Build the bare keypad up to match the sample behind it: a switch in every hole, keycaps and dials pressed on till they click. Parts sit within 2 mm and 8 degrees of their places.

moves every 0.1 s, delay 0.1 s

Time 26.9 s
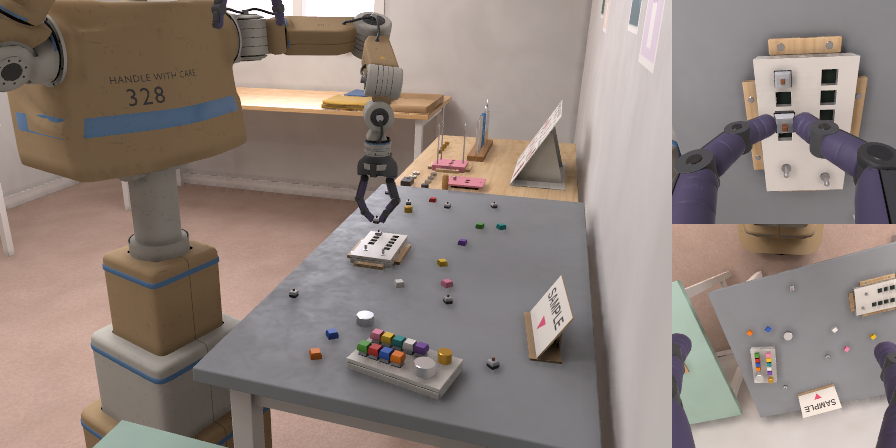C520 R461506521500600500559500580126t500426646i500574647e410463496 L519617585500600500594500467010t500514646i500487646e516519630

hold
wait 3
L498500499
hold
hold
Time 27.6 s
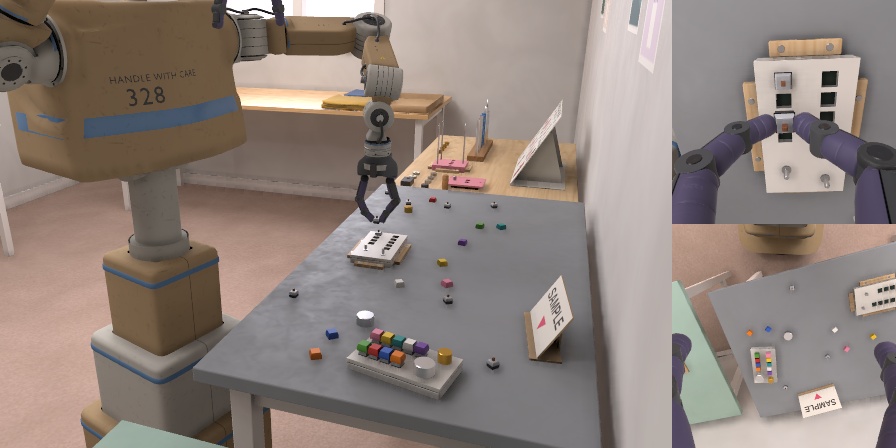C520 R461506521500600500559500580126t500426646i500574647e410463496 L519617586500600500594500467010t500514646i500487646e516519630

hold
L498507500
L498513500
L499515500
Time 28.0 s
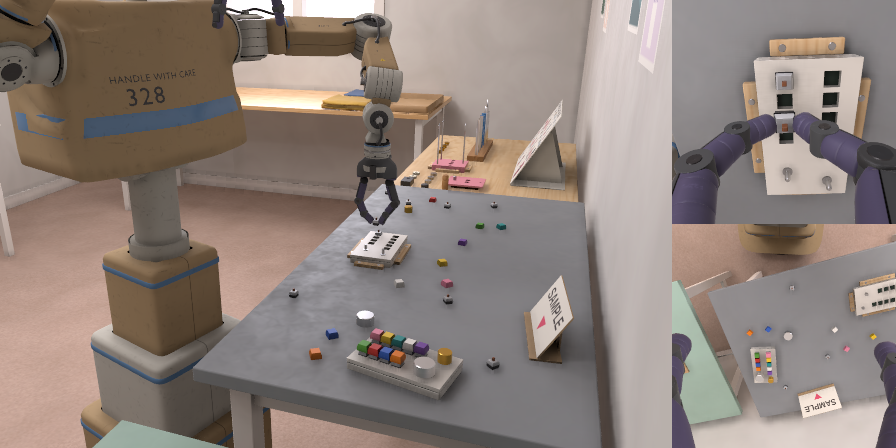C520 R461506521500600500559500580126t500426646i500574647e410463496 L519619585500600501594500467010t500514646i500487646e516520630

L499515500
L499512500
L499510500
L498508500
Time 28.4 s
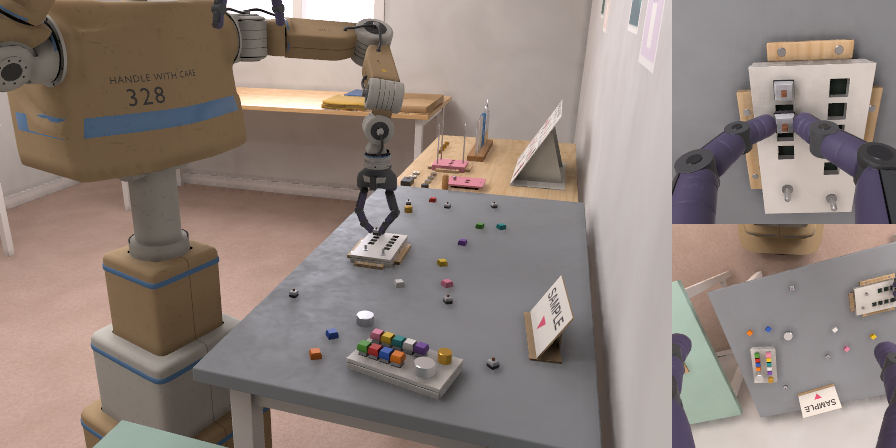C520 R461506521500600500559500580126t500426646i500574647e410463496 L519624585500600501594500467010t500514646i500487646e517523628

L498507500
L499504499
hold
hold
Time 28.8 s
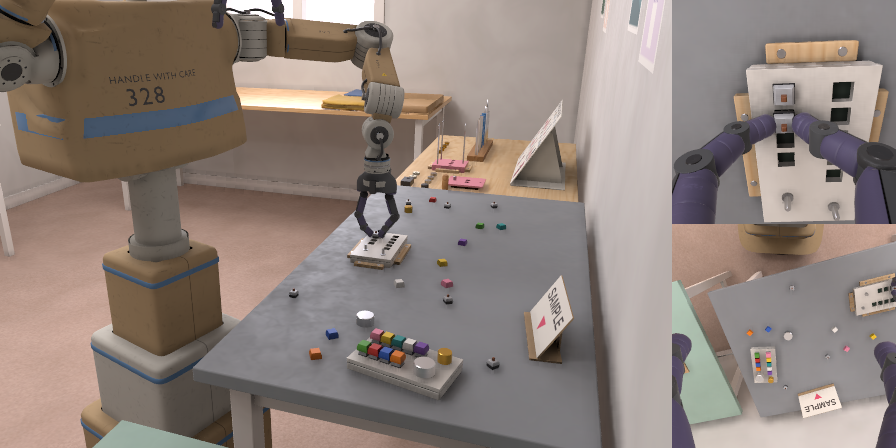C520 R461506521500600500559500580126t500426646i500574647e410463496 L519626585500600500594500467010t500514646i500487646e517524628

Lt500498499i500503499
L499500500t500501500i500501500
L498498500t500502500i500498500
L498494500t500504500i500496500
L499489500t500504500i500495500
L498485498
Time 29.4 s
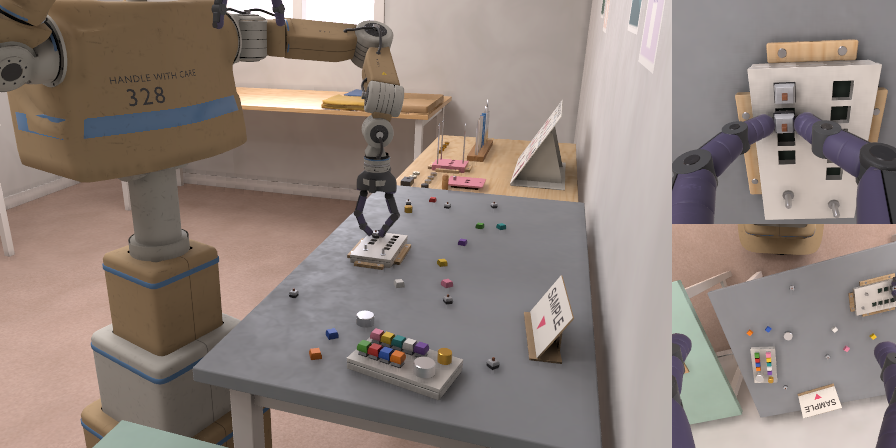C520 R461506521500600500559500580126t500426646i500574647e410463496 L519625585500600500594500467014t500516646i500485646e517524628

L494483493t500502500i500497500
L489483485500501500500
L482485474e505492477
L475488465500501500500e506493465
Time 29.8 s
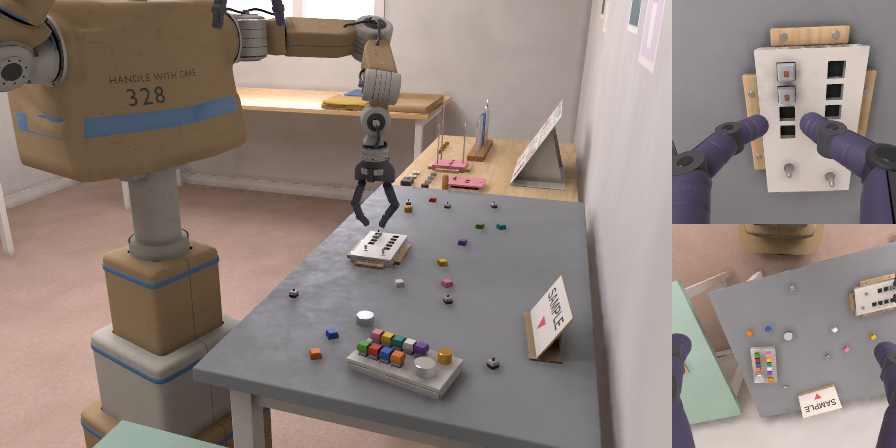C520 R461506521500600500559500580126t500426646i500574647e410463496 L517618582500600500594500466022t500520646i500481646e517520627

L471494458500501500500e505496454
L468498454500502500500
L466500452
L467501453500502501500
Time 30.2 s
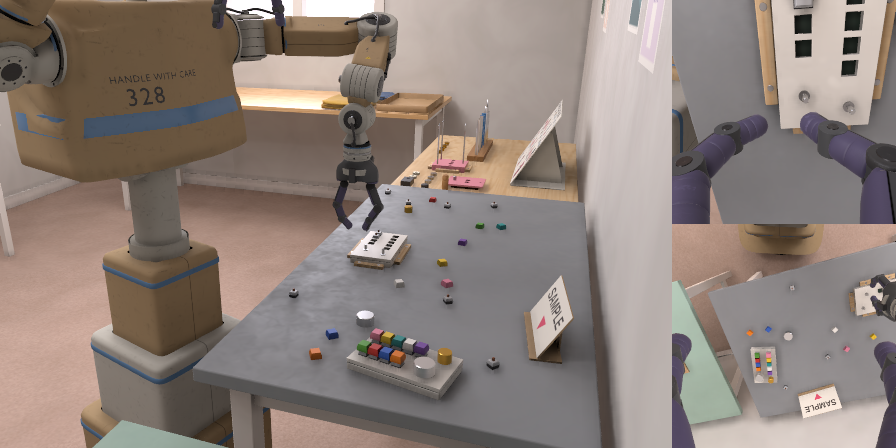C520 R461506521500600500559500580126t500426646i500574647e410463496 L506615565501600500593499464022t500520646i500481646e519519608

L467501453
L466500452500502500500
L466500452
L467501452499502500500e476502452
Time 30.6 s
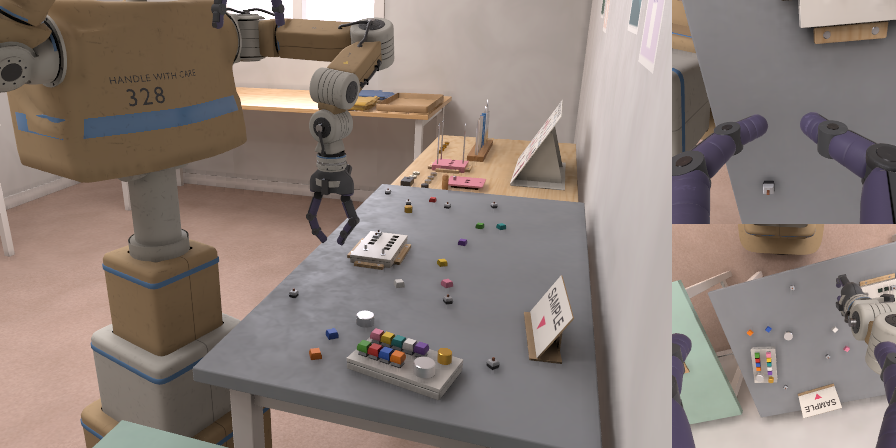C520 R461506521500600500559500580126t500426646i500574647e410463496 L492615544500600501592500462022t500520646i500481646e514521585

L470504457e474502456
L474506463
L479508471499501500500
L485510479
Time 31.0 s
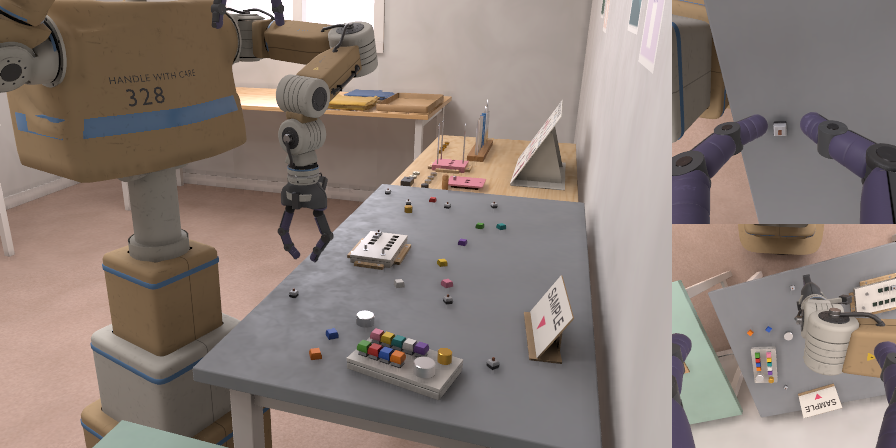C520 R461506521500600500559500580126t500426646i500574647e410463496 L479616526500600501592501460022t500520646i500481646e503523566

L490509487
L494507493
L497504497
hold
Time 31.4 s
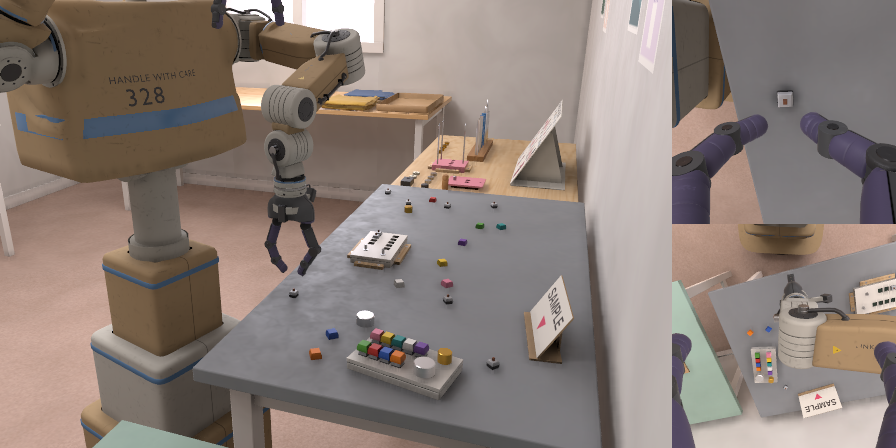C520 R461506521500600500559500580126t500426646i500574647e410463496 L475619519500600500591501460022t500520646i500481646e498525560

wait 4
L500501501
hold
hold
L499501501
hold
L499502501
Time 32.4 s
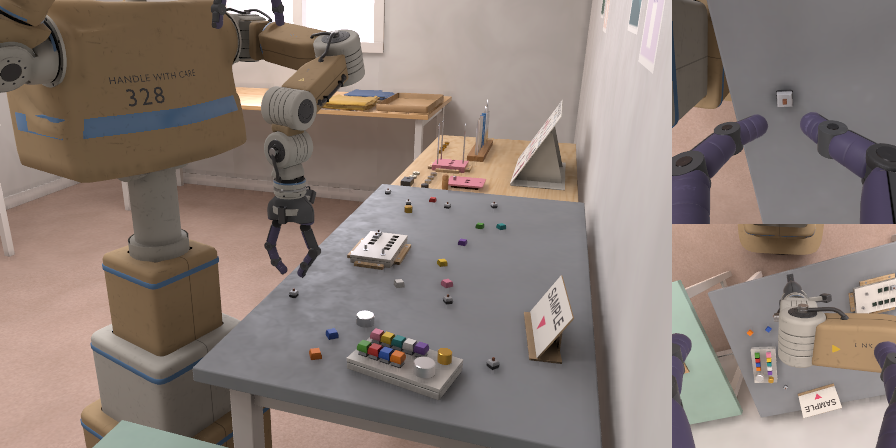C520 R461506521500600500559500580126t500426646i500574647e410463496 L475620519500600500591500459022t500520646i500481646e498526560

L500510501500501499500
L500520501
L500523501500501500500
L499522501
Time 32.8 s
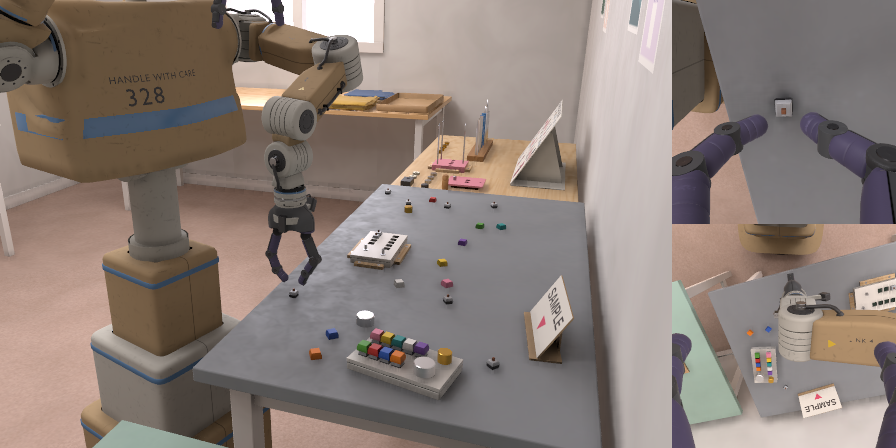C520 R461506521500600500559500580126t500426646i500574647e410463496 L475625519500600500591500459022t500520646i500481646e497528559

L499517501
L499512500
hold
L499502501
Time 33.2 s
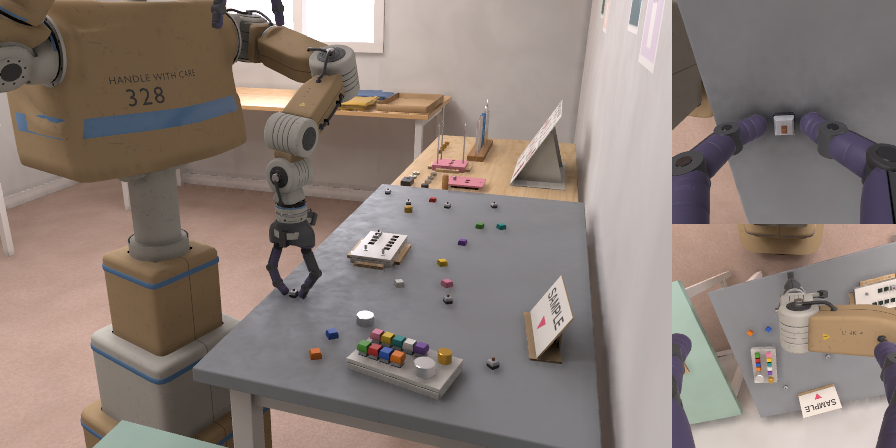C520 R461506521500600500559500580126t500426646i500574647e410463496 L475631519500600500591500458022t500520646i500481646e495533559

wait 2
L499500501t500496500i500504500
L499499501
L499499500500499500500t500496500i500504500
Lt500496500i500504500
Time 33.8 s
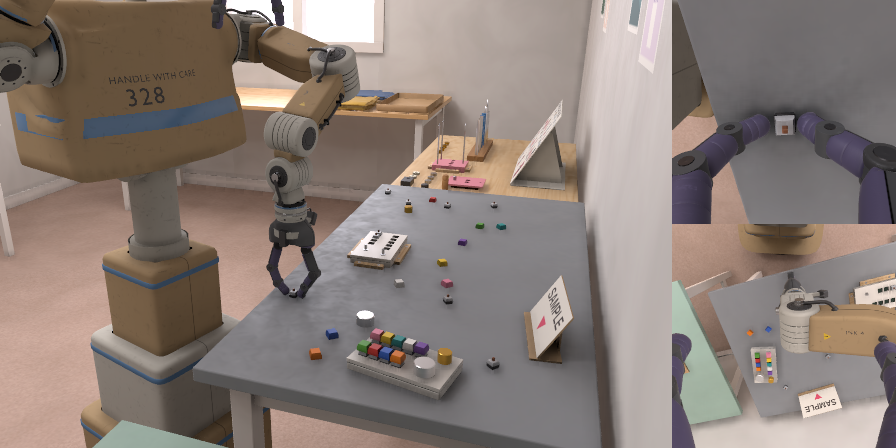C520 R461506521500600500559500580126t500426646i500574647e410463496 L475631519500600500591500458017t500517646i500483646e495533559

Lt500496500i500504500
Lt500496500i500504500
Lt500498499i500503499
L499499501i500505498
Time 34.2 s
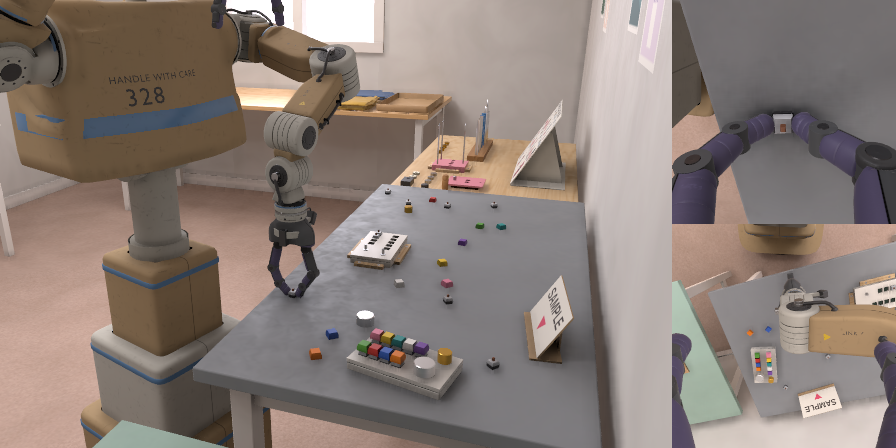C520 R461506521500600500559500580126t500426646i500574647e410463496 L475631519500600500591500459011t500513646i500486647e495533559

L500495501t500496499i500507498
L501488502i500506498
L504478508
L510470516
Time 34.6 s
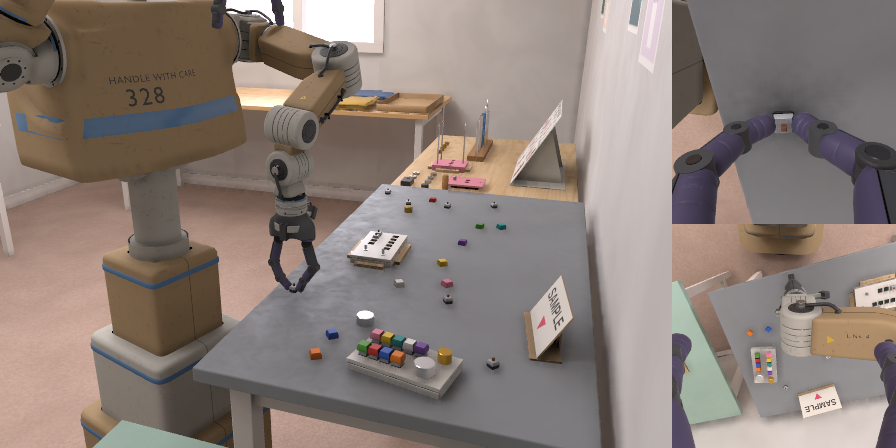C520 R461506521500600500559500580126t500426646i500574647e410463496 L475627520500600500591500459010t500513646i500487647e496531560

L519474528500499500500
L526482539501498500500
L531489547
L535491551501498500500e528488552
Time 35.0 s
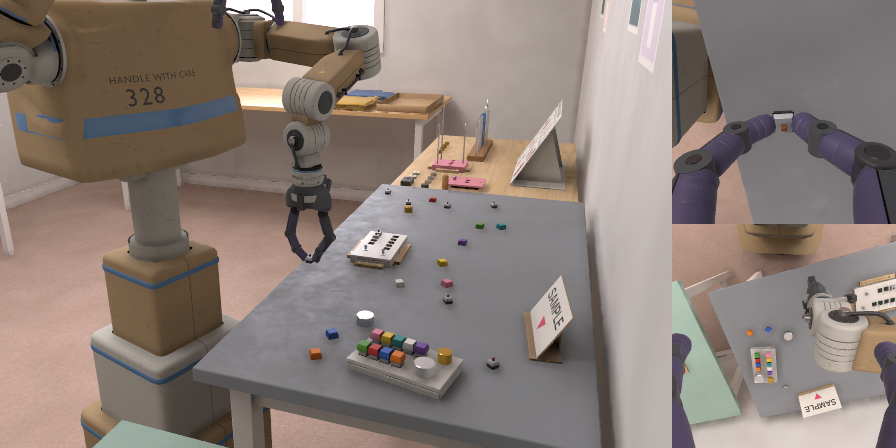C520 R461506521500600500559500580126t500426646i500574647e410463496 L485617533500600500592500461010t500513647i500487647e507524571

L536495553e524489556
L536499553501498500500e518493557
L535501552e513495559
L535501551500498500500e508495558
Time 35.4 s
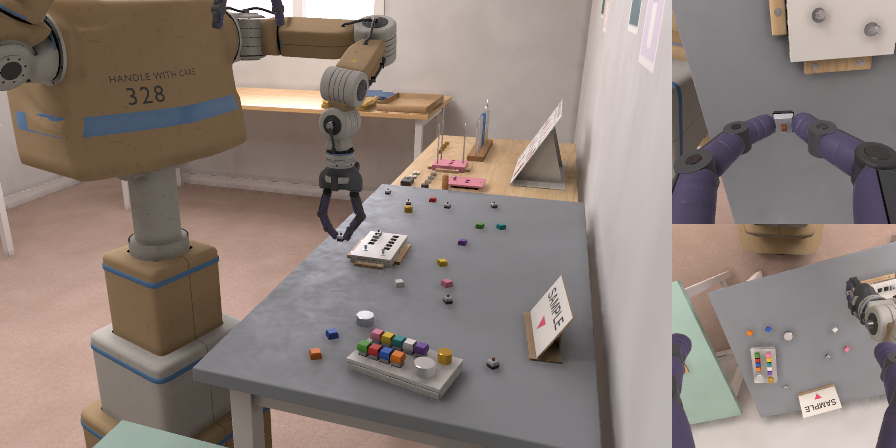C520 R461506521500600500560500580126t500426646i500574647e410462496 L500614555500600500593500463010t500513647i500487647e517520595

L532502548500498500500
L527502542
L522504533501499500500
L515505524
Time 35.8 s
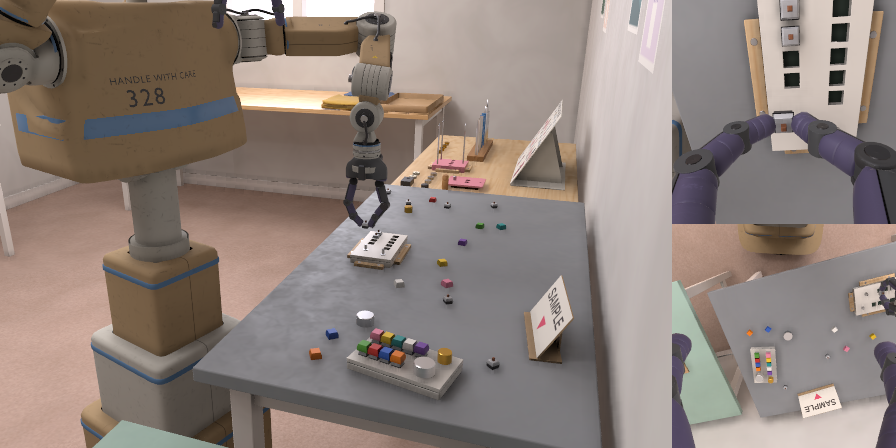C520 R461506521500600500560500580126t500426646i500574647e409463496 L514615575500600499594500465010t500513647i500487647e518518619

L509504515
L505503508
L501502503
L499501501500499499500
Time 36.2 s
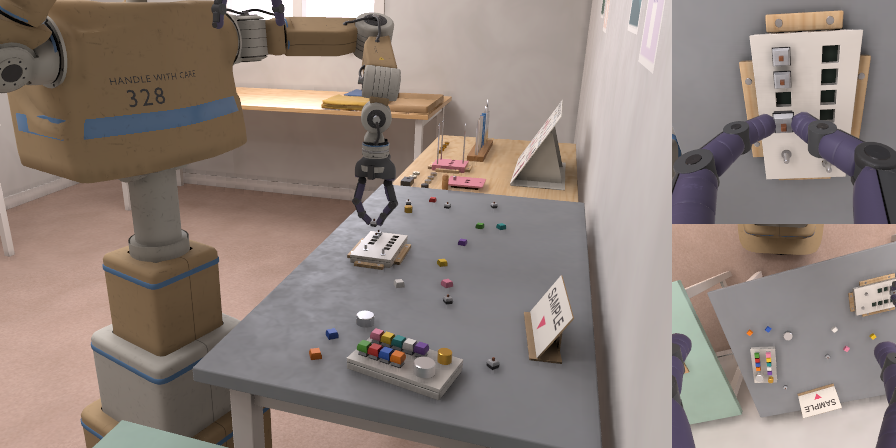C520 R461506521500600500559500580126t500426646i500574647e410463496 L518617581500600500594500465010t500513647i500487647e517519626

hold
hold
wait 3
L498500499
hold
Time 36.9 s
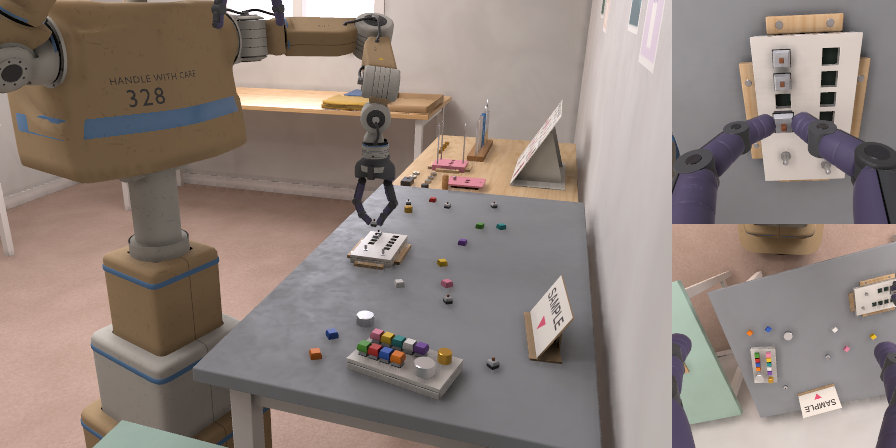C520 R461506521500600500559500580126t500426646i500574647e410463496 L518617581500600500594500466010t500513647i500487647e517519626

hold
hold
L499506500
L499512500
L499515500500501500500
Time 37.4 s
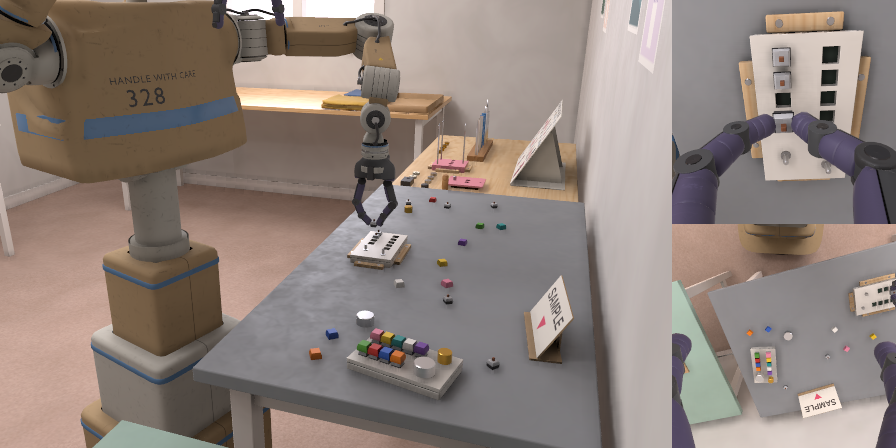C520 R461506521500600500559500580126t500426646i500574647e410463496 L518618581500600500594500466010t500513647i500487647e517520626

L499515500
L499513500500500500500
L499510499
L499508500
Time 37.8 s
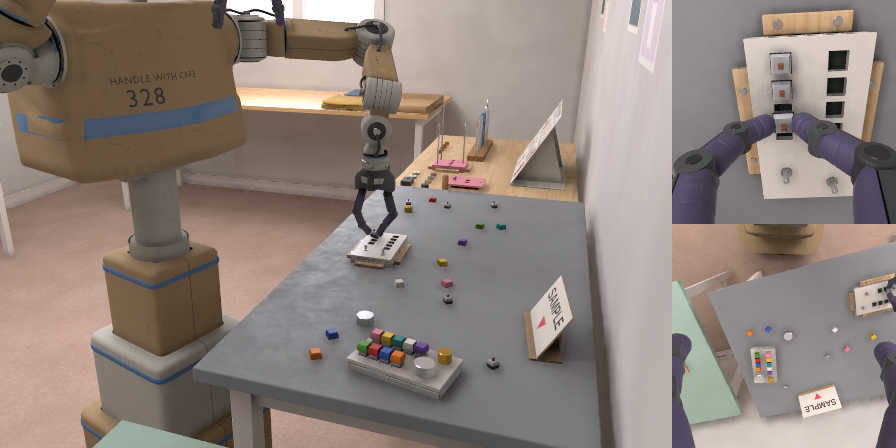C520 R461506521500600500559500580126t500426646i500574647e410463496 L518624581500600500594500466010t500513647i500487647e517523624

L499507500
L498505500
L498502500
hold
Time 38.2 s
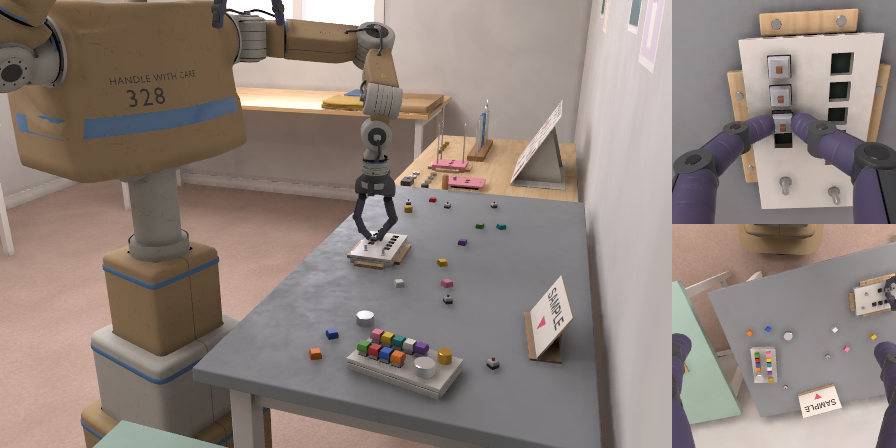C520 R461506521500600500559500580126t500426646i500574647e410463496 L518626581500600500594500466010t500513646i500486647e517525624

hold
L498501500t500498499i500503499
L498500500t500501500i500501500
L498498500t500502500i500498500
L499495500t500504500i500496500
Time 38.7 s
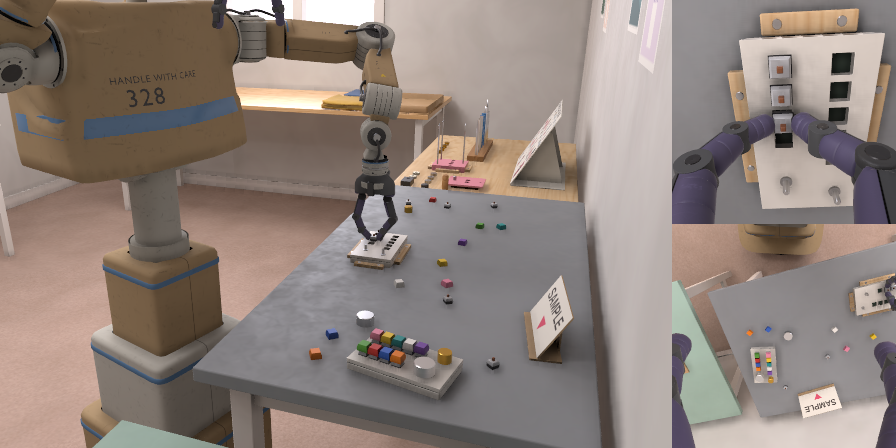C520 R461506521500600500559500580126t500426646i500574647e410463496 L518626581500600500594500466011t500514646i500486647e517525624

L499489499t500506500i500493500e500492501
L499485501i500496500e500489503
L502483508500499500500e499488509
L505484518500498500500
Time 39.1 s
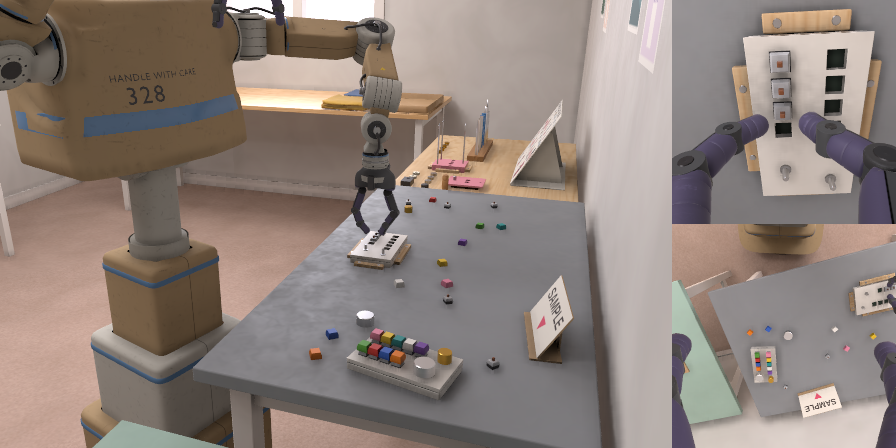C520 R461506521500600500560500580126t500426646i500574647e410462496 L518622581500600500594500466022t500520646i500481647e517521625

L510485530500496500500
L514488542500495500500
L517493550500494501500
L519498555501493500500
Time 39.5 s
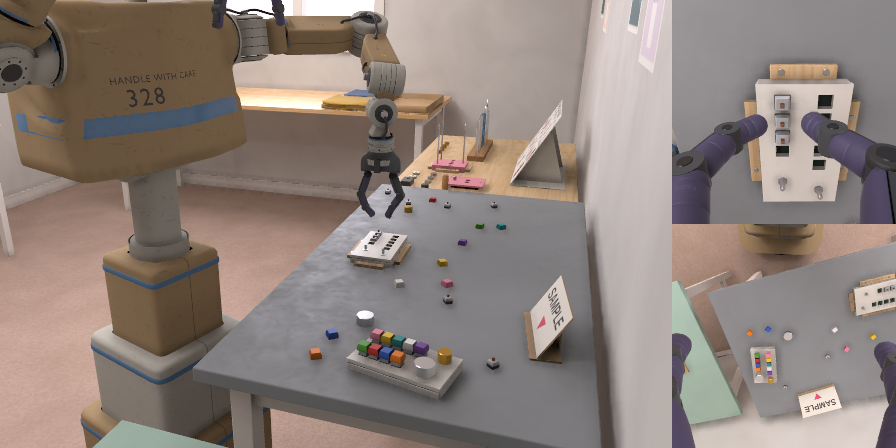C520 R461506521500600500559500580126t500426646i500574647e410463496 L522615594500600499596500471023t500521646i500480647e513518639

L520500558501492500500
L519501557501492500500
L520501557501493499500
L520500557500493499500
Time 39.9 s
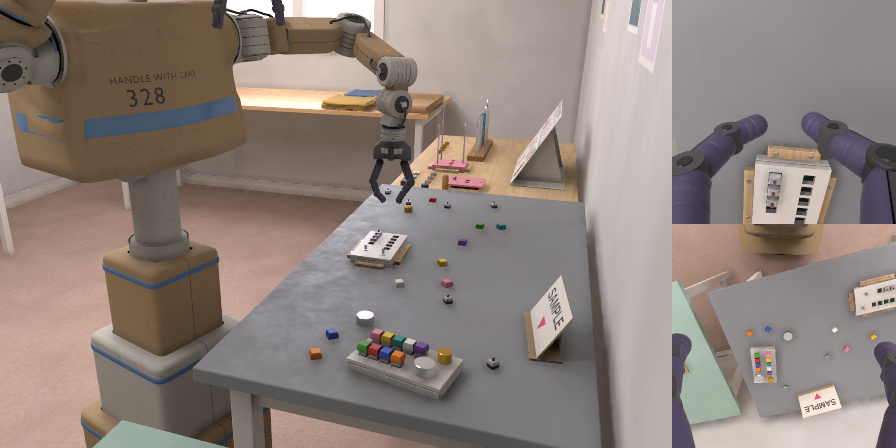C520 R461506521500600500559500580126t500426646i500574647e410463496 L531615618499600500598501482023t500521646i500480647e504519655

L520500557500493500500
L519501556501493500500
L518503552501493499500
L516506546501494499500
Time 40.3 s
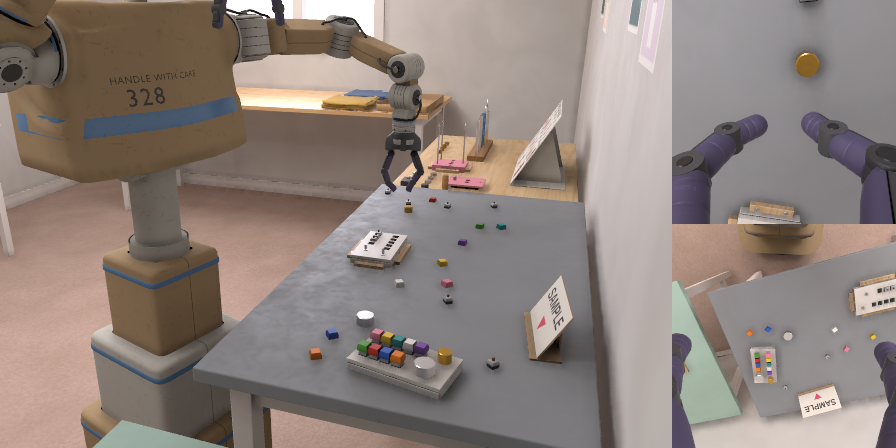C520 R461506521500600500559500580126t500426646i500574647e410463496 L540615643499600499600501492023t500521646i500480647e497521662

L512509535501495499500
L509510526501496499500
L505508516
L503506509
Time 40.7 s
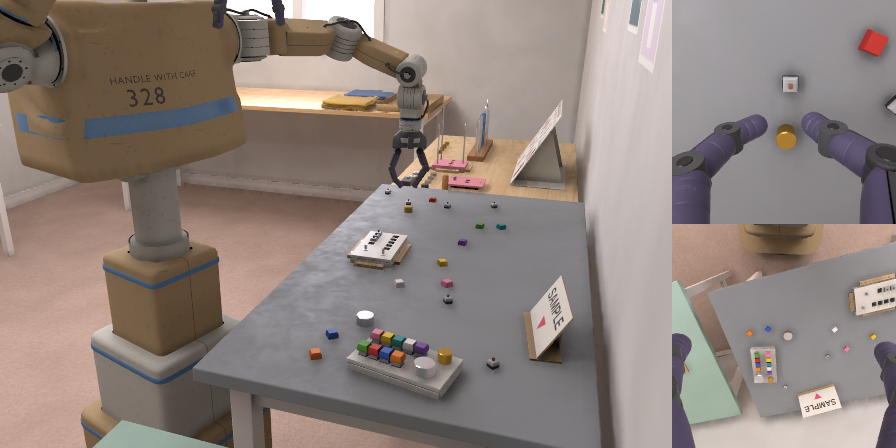C520 R461506521500600500559500580126t500426646i500574647e410463496 L546618659499600499600501500023t500521646i500480647e499522661

hold
hold
hold
L499511499501502500500
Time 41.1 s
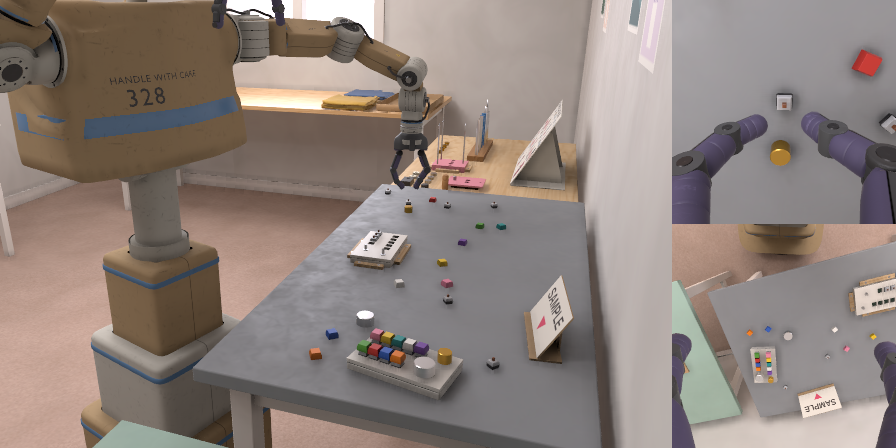C520 R461506521500600500559500580126t500426646i500574647e410463496 L547619662500600500600500500023t500521646i500480647e500522660

L499521498501505500500
L499524498
L499521499500502499500
L498516499
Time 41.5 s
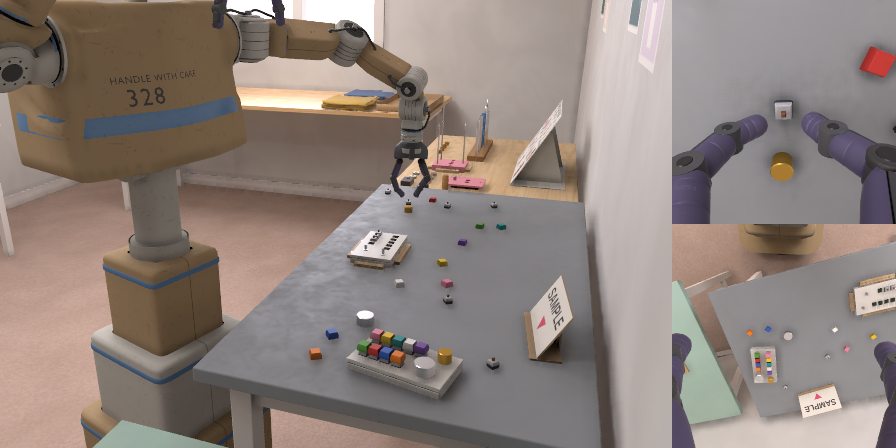C520 R461506521500600500559500580126t500426646i500574647e410463496 L547626661499600500600501496023t500521646i500480647e502525657

L499510499
L499505500
hold
L498502500
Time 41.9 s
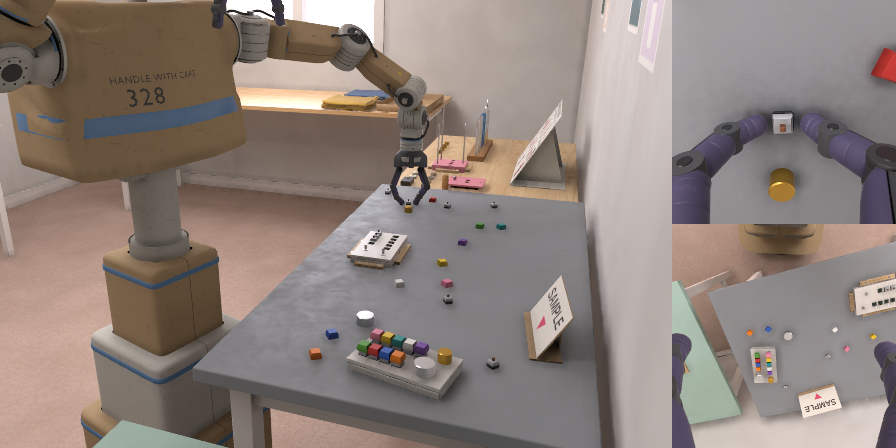C520 R461506521500600500559500580126t500426646i500574647e410463496 L547631661500600500600500495023t500520646i500480647e503527655

hold
Lt500495500i500505500
L499500500
L499498500t500494500i500505500
Lt500494500i500505500
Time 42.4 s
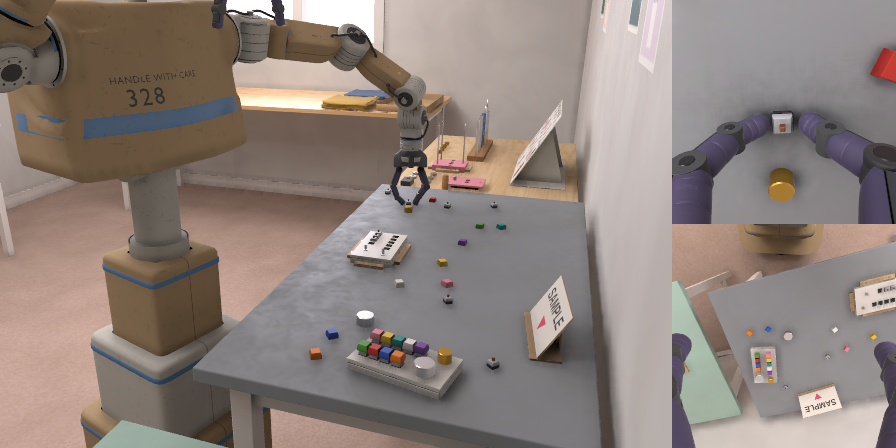C520 R461506521500600500559500580126t500426646i500574647e410463496 L547631661500600500600500495017t500517646i500483647e503527655

Lt500495500i500505500
Lt500499499i500502499
Lt500497498i500506497
hold
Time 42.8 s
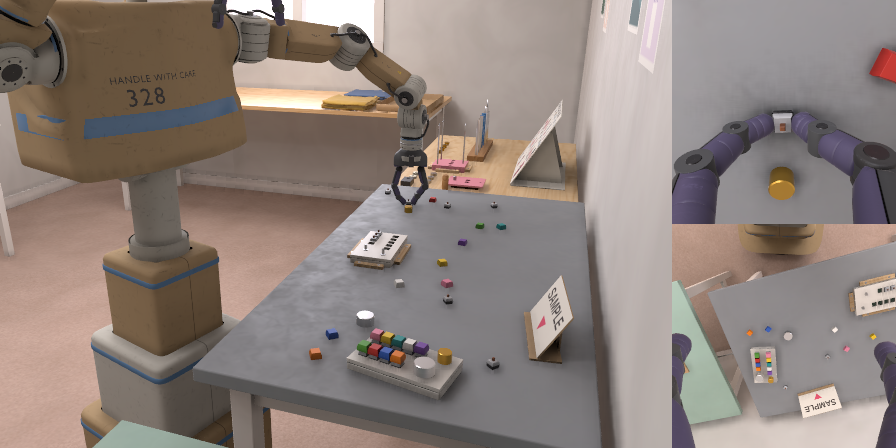C520 R461506521500600500559500580126t500426646i500574647e410463496 L547631661500600500600500495011t500514647i500486647e503527655

L498499500t500495498i500506498
L498494500
L498487499
L496478492
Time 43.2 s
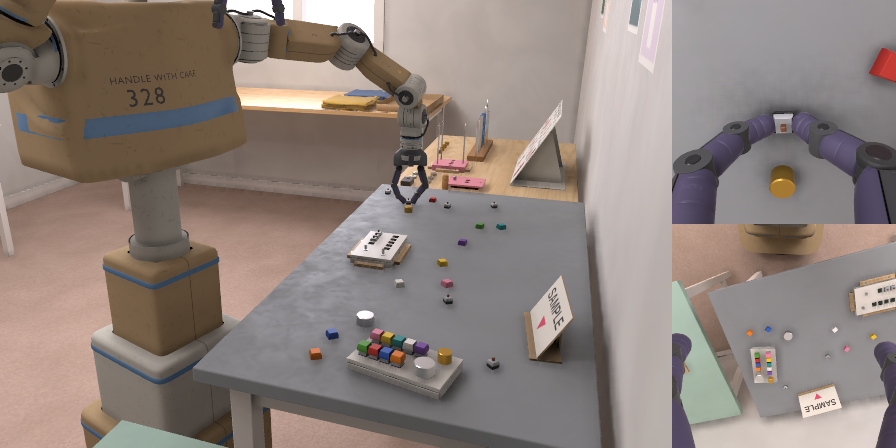C520 R461506521500600500559500580126t500426646i500574647e410463496 L547629661500600500600500495010t500513646i500486646e503526656

L493471483500502500500
L488474471500503500500
L484482461500504501500
L481487453500505501500
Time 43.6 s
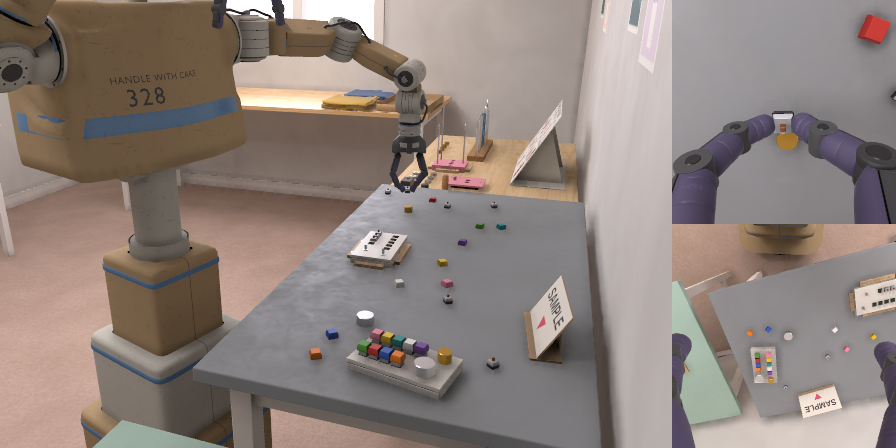C520 R461506521500600500559500580126t500426646i500574647e410463496 L545619654501600500600499493010t500513646i500486647e498522662

L480490449500505501500
L479495447499505501500
L479499446499505501500
L479501446500505500500e517497481
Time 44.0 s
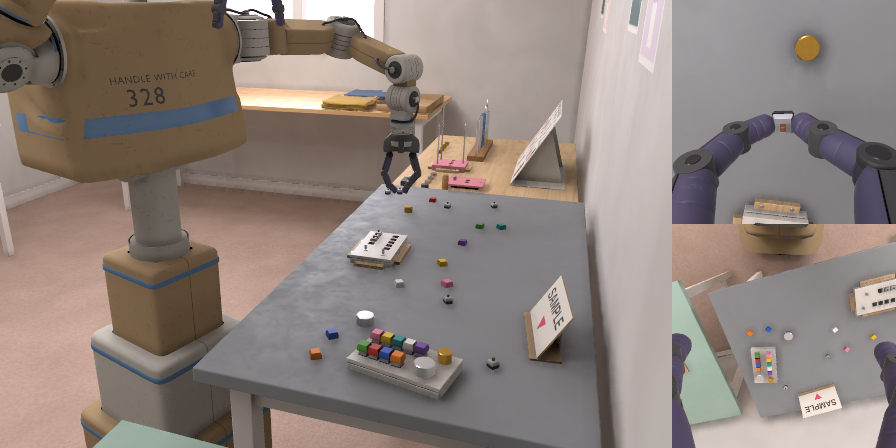C520 R461506521500600500559500580126t500426646i500574647e410463496 L537615633500600501599500486010t500513646i500486647e499521661

L479501448500505500500e519497476
L478500446499506501500e520498472
L478500447499506501500e520500468
L480500448499505500500e520500464
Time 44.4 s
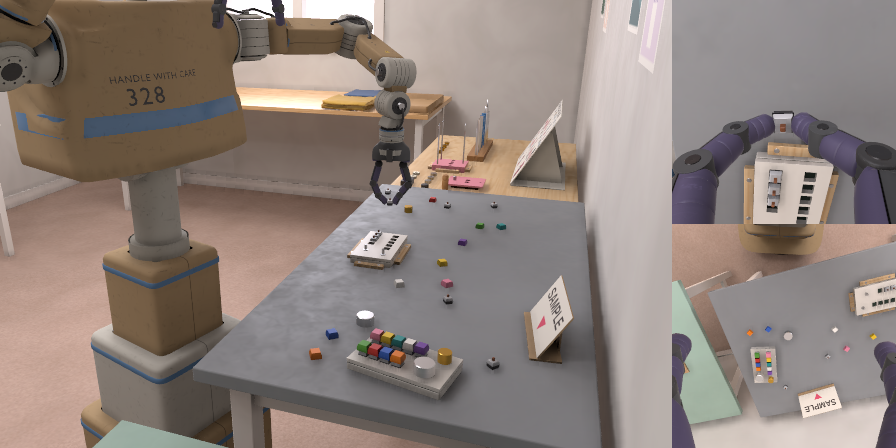C520 R461506521500600500559500580126t500426646i500574647e410463496 L528615610500600501597500478010t500513646i500486647e507520651

L479501447499505500500
L480502452500505501500
L483503459500504501500
L487503466499503500500
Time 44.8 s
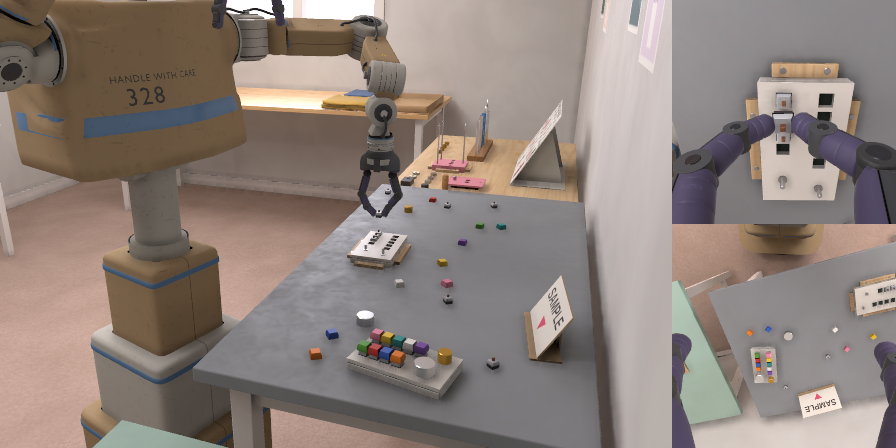C520 R461506521500600500559500580126t500426646i500574647e410462496 L520615588500600501596500470010t500513646i500486647e515521634

L490504476499503500500
L493504485
L496503492
L498501496
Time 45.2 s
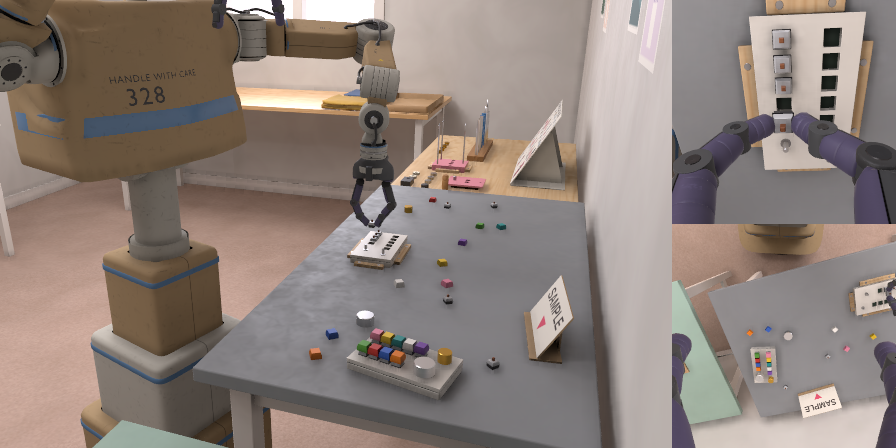C520 R461506521500600500559500580126t500426646i500574647e410462496 L516617577500600500594500466010t500513646i500486647e518522623

hold
hold
hold
L499507501
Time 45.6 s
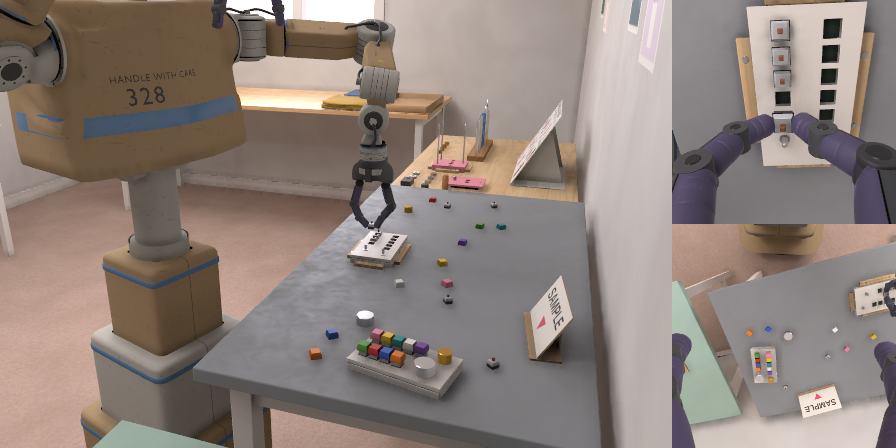C520 R461506521500600500559500580126t500426646i500574647e410462496 L516617576500600500594500466010t500513646i500486647e518522622

L499513501
L499515501
L498515500
L498512500
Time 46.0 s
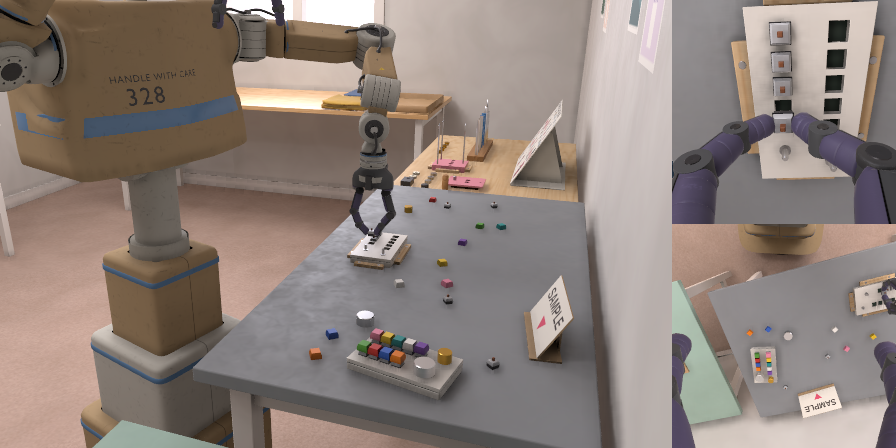C520 R461506521500600500559500580126t500426646i500574647e410462496 L516622576500600500594500466010t500513646i500486647e518525622

L499511500
L499509500
L499507500
L499504500
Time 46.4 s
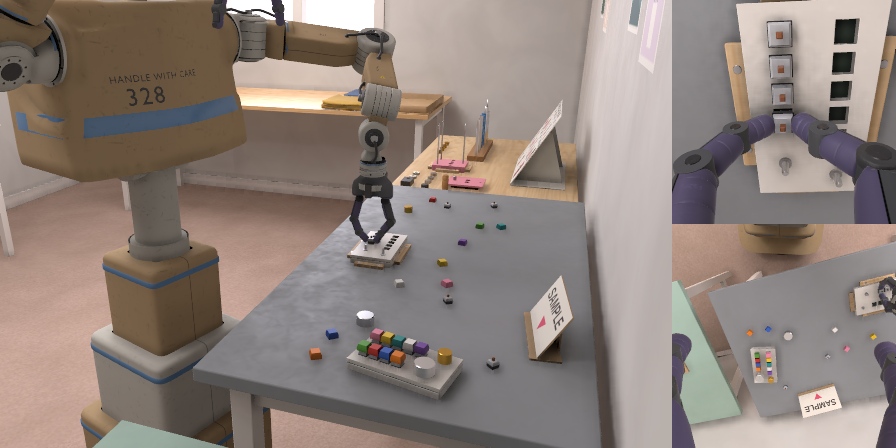C520 R461506521500600500559500580126t500426646i500574647e410462496 L516626576500600500594500466010t500513646i500486647e518528621

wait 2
L499502500t500498500i500503499
L499501500t500501500i500501500
L499498500t500502500i500498500
L499495500t500505500i500496500
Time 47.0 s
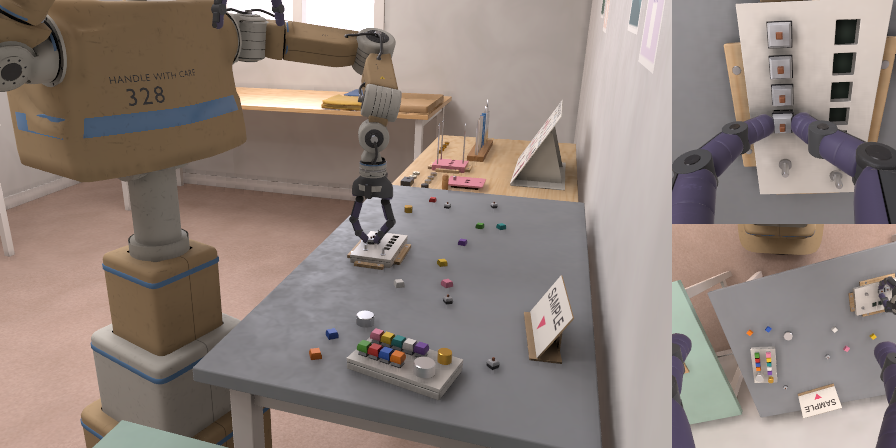C520 R461506521500600500559500580126t500426646i500574647e410463496 L516626576500600500594500466012t500514646i500486647e518528621

L499489500t500504500i500495500
L499485502500501500500t500504500
L500483509500502500500
L501483518501503500500
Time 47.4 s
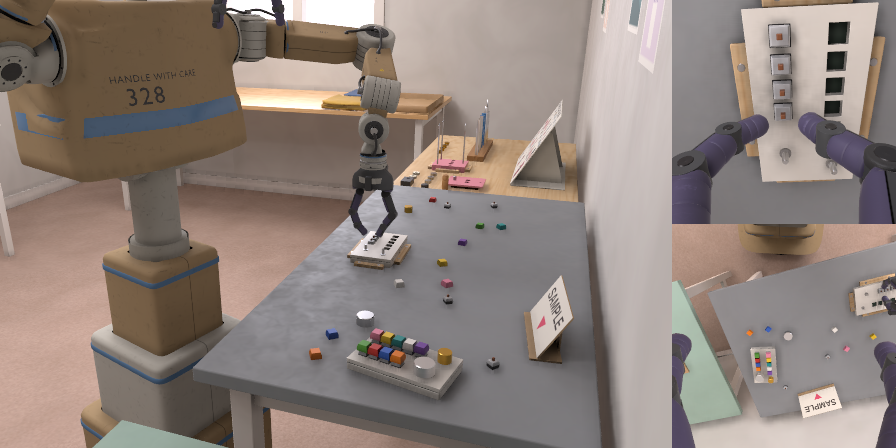C520 R461506521500600500559500580126t500426646i500574647e410462496 L516621577500600500594500466021t500519646i500481647e518526622

L504485532500506500500e494486530
L507489545500508500500
L508494554500509500500
L509498560501511500500
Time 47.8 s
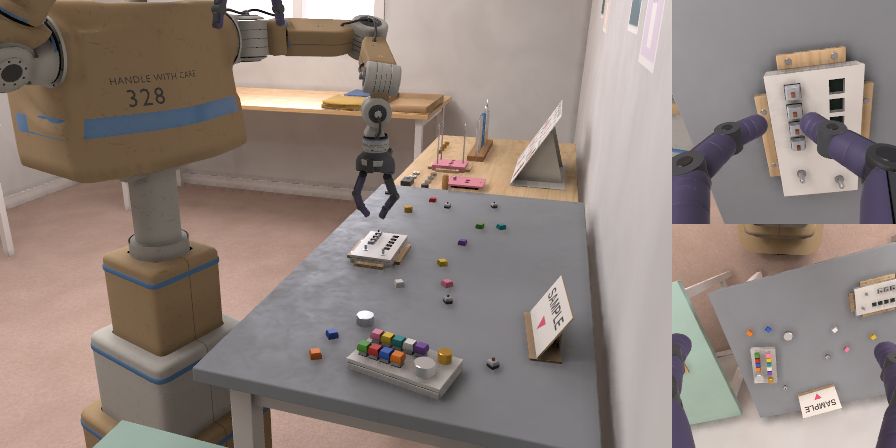C520 R461506521500600500560500580126t500426646i500574647e410463496 L519615593500600500590500457022t500520646i500481647e514520636

L508500561501511500500
L508500560500511500500
L509500561500511500500
L509501562501511500500
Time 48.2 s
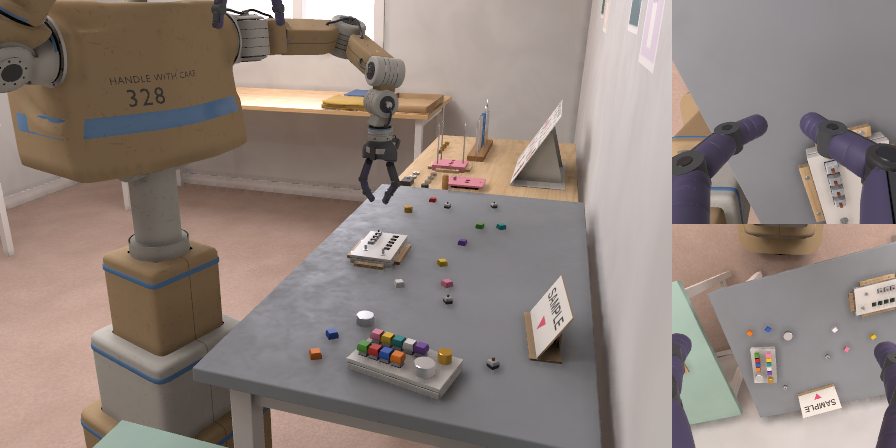C520 R461506521500600500559500580126t500426646i500574647e410463496 L523615619500600499582500443022t500520646i500481647e502521658

L509501560501511500500
L509500562501511499500
L509500561501511499500
L509500562501511499500
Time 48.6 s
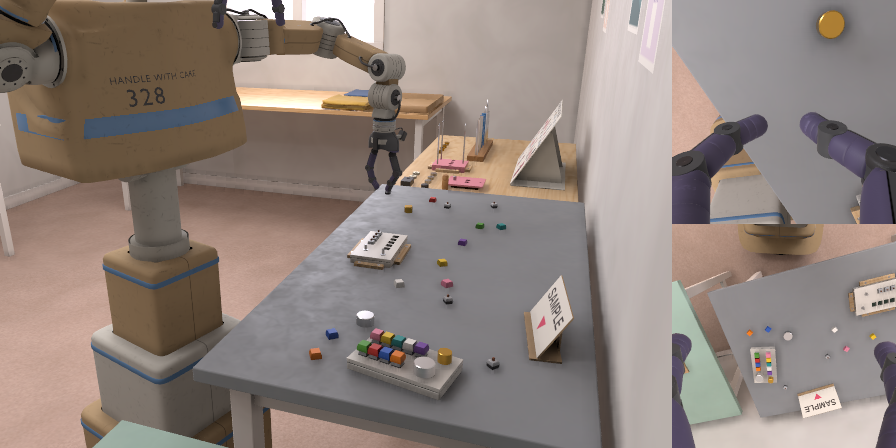C520 R461506521500600500559500580126t500426646i500574647e410463496 L527615646500600500572500430022t500520646i500480647e489521670

L510500562501512500500
L510501561500512500500
L509503555500510499500
L507506548501509499500
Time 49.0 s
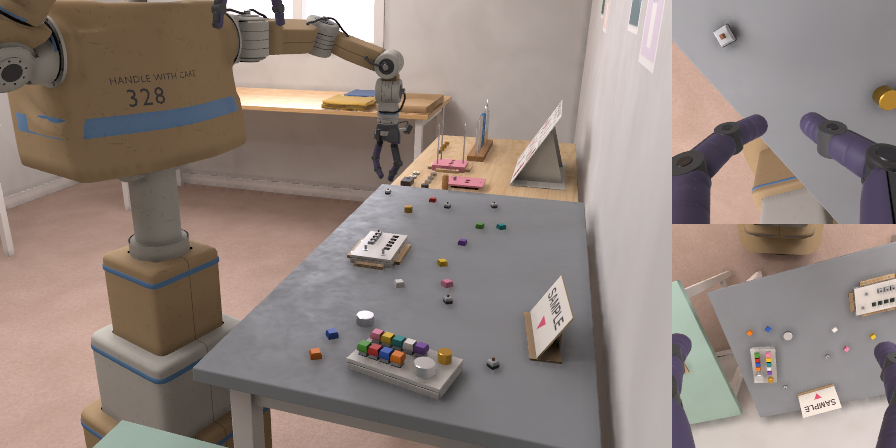C520 R461506521500600500559500580126t500426646i500574647e410463496 L532615673499600499559500420022t500520646i500480647e484521673

L505509537501507499500
L504510527501505499500
L503508517502503499500
L502506510501502499500
